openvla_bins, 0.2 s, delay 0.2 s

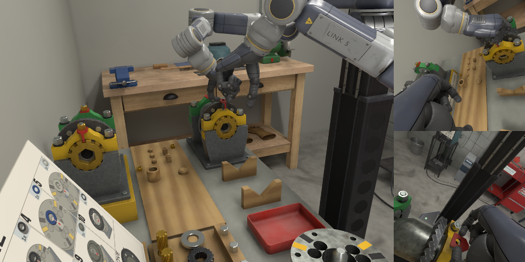R 87 -92 992, 3 86 51, 96 -16 21, 10, tips 18 29 107, 18 63 108, 6 45 63, -10 42 56, -22 42 51. L 98 -73 716, 4 92 39, 73 24 -65, 27, tips 15 -17 124, 15 -76 125, 6 -43 74, -10 -40 66, -22 -39 60. Base. Camera 505, -5 -92 -39

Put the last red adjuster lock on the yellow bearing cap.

129 131 130 128 128 128 0 128 128 128 128 128 128 128 128 128 128 128 128 128 128 128 128 128 128 128 128 128 72 128 128 128 128 128 128 128 128 128 128 128 128 128 128 128 128 128 128
